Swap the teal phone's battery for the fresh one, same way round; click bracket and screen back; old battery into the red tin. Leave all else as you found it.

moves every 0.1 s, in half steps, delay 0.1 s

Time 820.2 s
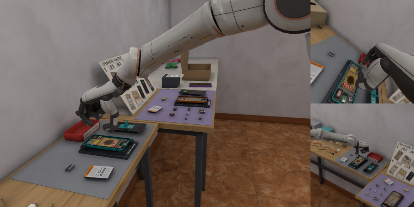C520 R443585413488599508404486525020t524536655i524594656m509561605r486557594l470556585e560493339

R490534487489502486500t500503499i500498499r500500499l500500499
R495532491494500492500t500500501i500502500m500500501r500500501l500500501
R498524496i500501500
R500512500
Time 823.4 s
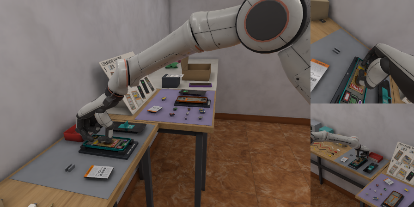C520 R441598411498600500404498527005t524546654i526584657m509561605r486557594l469555585e552501344

Rt500503498i500496498m500500499r500500499l501500499
Rt501508496i502490496m500500496r500500496l501501496
Rt502514493i503484492m500499495
Rt502515493m500500495r500500496l501501496
Rt502517493i503484492m500500495r500500496l501501496
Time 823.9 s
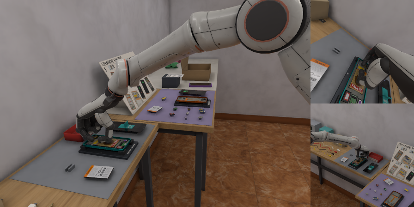C520 R441598411498600500404498527005t524547654i525584656m509561601r486557590l470556581e552501344

Rm500500495r500500496
Rm500500496r500501496l500501497
R501500498m500500496r500501496l500501497
Rm500500496r500501496l500501497
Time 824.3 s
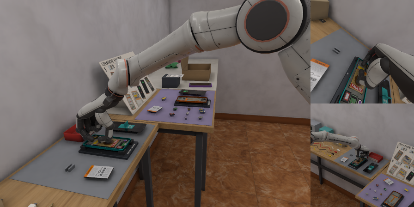C520 R441597411498600500404498527005t525547655i526584657m509561595r486557586l470558577e552501344

Rm500500496r500501496l500501497
R501496498
R501490498m500502498r499502498l500501497
R500482497
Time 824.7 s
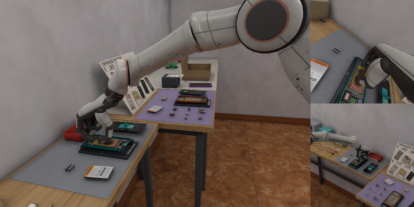C520 R441597411498600500404498527005t525547655i526584657m509561591r486558581l469559574e552501344

R501474496
R496474486m500501499r500502498
R487478469
R476484450
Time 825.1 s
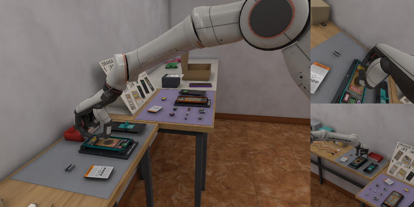C520 R440593409498600500404498527006t525547655i526584657m509564590r486561580l469559572e552499343

R469492433
R465498423
R465504423
R469510433
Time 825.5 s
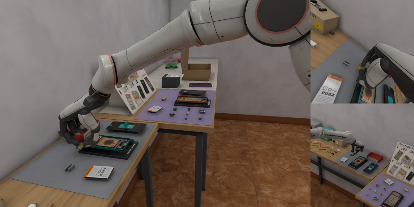C520 R433592394498600500404498527006t525547655i526584657m509564589r486561579l469559572e551497337

R478516448
R487518469
R494514485
R501510496
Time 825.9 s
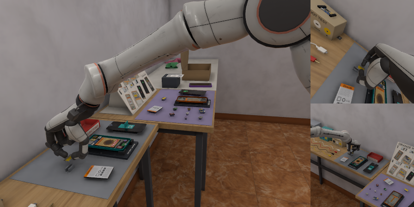C520 R428596384498600501404498527006t525547655i526584657m509564589r486561579l469559572e549497333

hold
hold
hold
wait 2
R501500498t501514493i502486492
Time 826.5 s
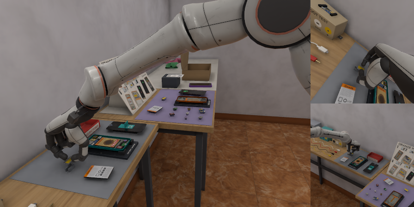C520 R428597384498600500404498527006t525547655i526584657m509564589r486561579l469559572e549497333

R500502497t501513494i502487493
R499506494t501512494i502488494
R502506494t501511495
R502506494t501510495i502489495
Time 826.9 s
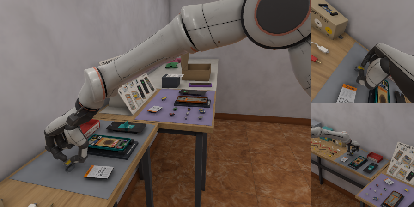C520 R428598383498600500404498527006t525547655i525584657m509564589r486561579l469559572e548498333

R501504498i502490495
R500506500
R502508501
R503506500
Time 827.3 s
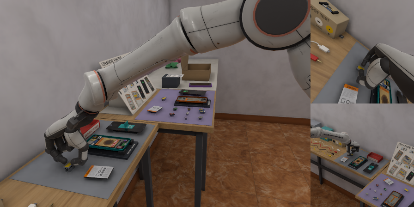C520 R428600382498600500404498527006t525547655i525584657m509564589r486561579l469559572e548498333

R503506500
R503506500t501509496
hold
hold
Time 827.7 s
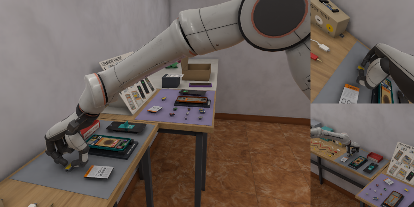C520 R428601382498600500404498527006t525547655i525584657m509564589r486561579l469559572e547498333

hold
Rt500505498i501495498
Rt499500500i500499500
Rt500499500i500501500
Rt500498500i500502500
Rt501497500i500503500
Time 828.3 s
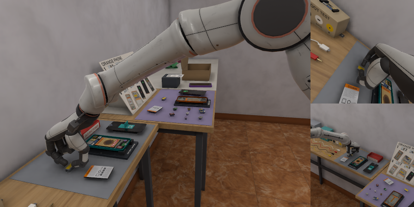C520 R428601382498600500404498527007t524546655i526584657m509564589r486561579l469559572e547498333

Rt500496500i499504500m500500501r500500501l500500501
Rt500498500i499504500m500499507r500499502l500499502
Rm500497510r500497509l501497507
Rm500498511r500498506l502495507
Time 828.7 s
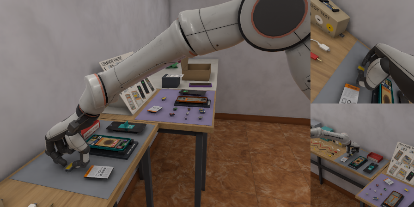C520 R428602382498600500404498527012t525543655i525589657m509563593r486560581l468559573e547498333

Rt500501500m500500508r500498509l501498508
R503488500r500499507l501499505
R503472500500502500500m500500503r500499506l500501504
R503456503497510503500m500500503l501500503
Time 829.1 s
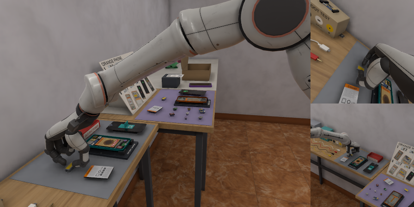C520 R428600382498600500404498527011t525544655i525590657m509562603r486557592l470555582e548498333

R508446506496520507500
R511448509496526507500
R512454510495528506500
R511466509495524506500
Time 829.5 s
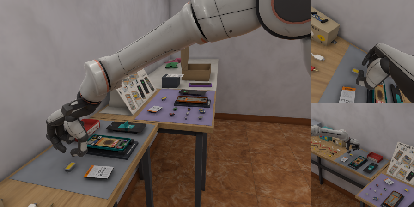C520 R429590384493600498409495542011t525544655i525590657m509562605r486557593l470555584e552494331

R509478508499516504500
R507488504500510503500
R504494501500504500500
hold
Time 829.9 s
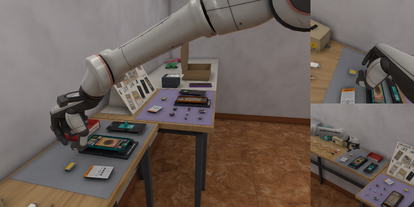C520 R430586385490599497415493552011t525544655i525590657m509562605r486557593l470555584e555492329

hold
hold
Rt500496505i499506507
Rt500480517i497524518
Rt500462522i495545520
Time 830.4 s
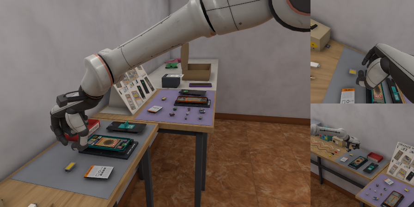C520 R430586385490600497415493552015t525541658i524594662m509562606r486557593l470555584e555492329

Rt500448514i498545511
Rt499462504i501528502
Rt497480498i502515497
Rt497492498
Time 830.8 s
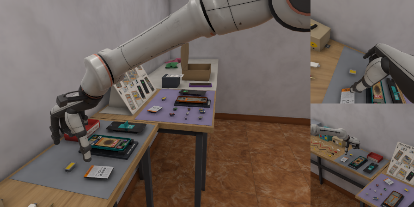C520 R430586385490600497415493552092t524489676i521643678m509562606r486557593l470555584e555492329

Ri500504499
hold
R503496503t500509501i500488502
R508492506499504502500t500516502i500488502
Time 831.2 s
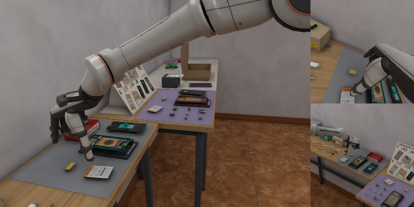C520 R430586385491600497415493552100t521484675i522648676m509562606r486557593l470555584e555492329

R512488510497512503500t500516501i500490501
R516486513498518506500t500513500i500492500
R519490515496524507500t500511500i500488500
R519494518495528509500t500513500i500488500
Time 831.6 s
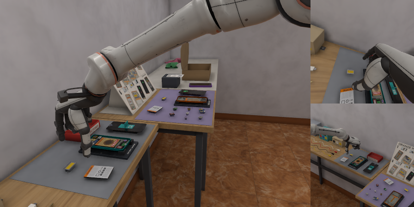C520 R432583388487599497421492561072t522504677i522632678m509562606r486557593l470555584e557491328

R520494519495532509500t500513500i500488500
R522494521494534508500t500511500i500488500
R520496519495532506500t500509500i500488500
R522498521496534507500t500509500i500488500
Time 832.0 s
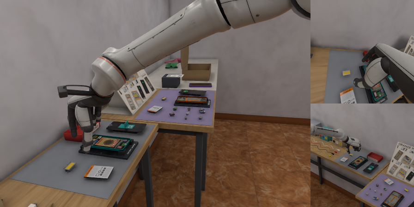C520 R436583392480598496439491579050t522518677i522616678m509562606r486557593l470555584e560489326

R523498519495536509500t500509500i500488500
R523498519495536509500t500509500i500488500
R522500521495534509500t500509500i500494500
R522502521494534508500t500508500i500495500
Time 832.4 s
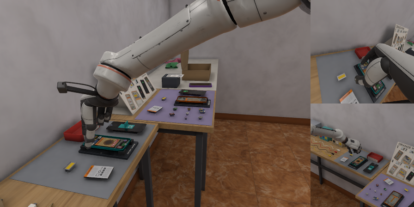C520 R440582397472596499463490592032t522529677i522602678m509562606r486557593l470555584e561488325

R522500521494536508500t500503500i500496500
R522500521496536507500t500499500i500498500
R522502521496536507500t500504499i500494499m500500498r500500499l500500499
R522504521494534508500t500500499i499499500m499500500r500500501l500500501
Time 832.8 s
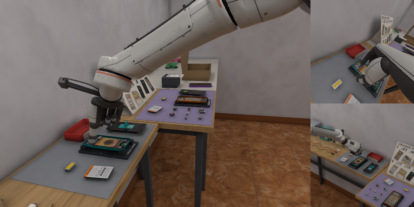C520 R444583402465594503489493599026t522533677i522598678m509562606r486557593l470555584e561488325

R522504521494534508500t500506499i500494499m500500499r500500499l500500499
R522506518494534508500t499498500i499501500l501500500
R520506516496532507500t500501500i500498499m500500501r499500500
R519510518498526506500t500499501i500503501r500500501l500500501
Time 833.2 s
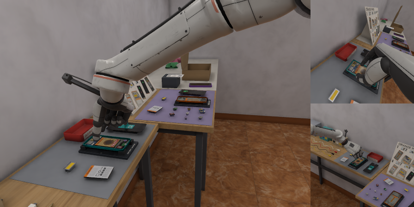C520 R448584406460592508516498599021t521536676i522595678m509562604r486557593l470555584e560489325

R517514517496518505500
R511518512
R506514505i499500500
R504508501
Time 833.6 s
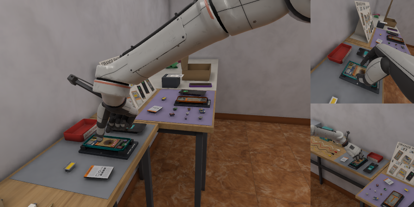C520 R451588410459591511526501596023t521536677i522598679m509562606r486557594l470555585e558490326

hold
hold
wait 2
R503498500500502500500
R504502501
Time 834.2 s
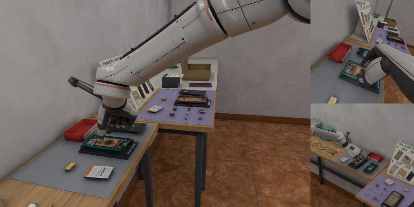C520 R451588410459591511526500596023t521536677i521597679m509562606r486557594l470555585e558490327

R504506501500502500500
R503508500
R503508500
R503508500
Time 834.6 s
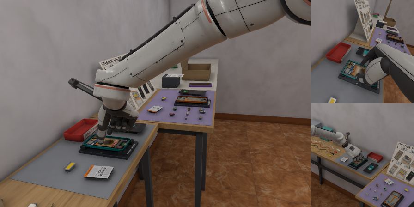C520 R451590410459591511528500596023t521536677i521597679m509562606r486557594l470555585e557490327

R503508500
R501506498
R501506498
hold
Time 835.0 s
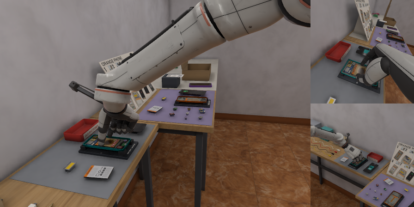C520 R452592410459591511528500596022t521536677i521597679m509562606r486557594l470555585e556491327

hold
Rt499498500
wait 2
Rt499503500i500494499
R501502498t499504500
Ri500494499
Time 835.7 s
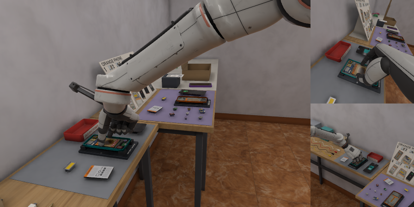C520 R451592410459591511528500596021t522537676i521597678m509561606r486557594l470555585e556491327

R501498498t500503500i500496500
Rt500504500i500501500
hold
Rt500504500
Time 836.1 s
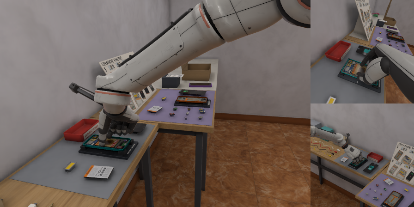C520 R451593410460591512528500596013t521543676i522593678m509562606r486557594l470555585e556491327

Rt500504500
hold
Rt500503499i500496499m500500499r500500499l501500499
Rt501511496i502487497m500500496r500500496l501501497
Rt502519493i503479494m500499495l501501496
Rt502522493i503478494m500500495r500500496l501501496
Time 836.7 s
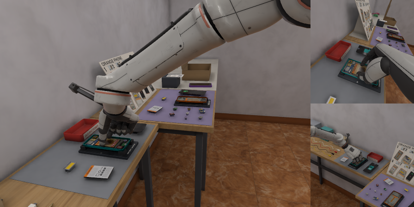C520 R451593409459591511528500596012t522544676i522594678m509562603r486557592l470556583e556491327

Rt501520494i502481494m500500495r500500496l501501496
R501496498t501517495i502483495m500500495r500500496
R503486500t501509498i501491498m500500496r500501496l500501497
R502476501m500500496r499501496l500500497
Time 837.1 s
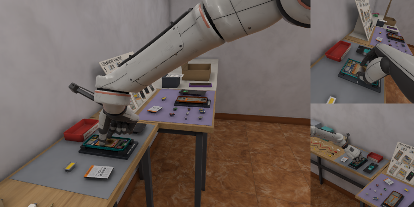C520 R451592409460591512528500596012t522544676i522593678m509562597r486557587l470557578e556491327

R499466502m500500496r499501496l500501497
R494462508m500500496r499501496l500501497
R479466522m500500496r500501496l500501497
R463476539
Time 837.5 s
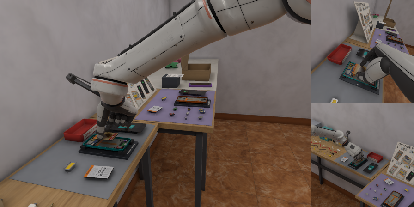C520 R450585411459591512528500596012t522544677i522593678m509562592r486558582l469558574e557490327

R447486555t501511497i501490497m500502498r500502498l500501498
R434488568502500501500t501513496i501488496
R430492570t501515496i502485496m500502499r499502499
R430494570502502501500t501518495i502483496
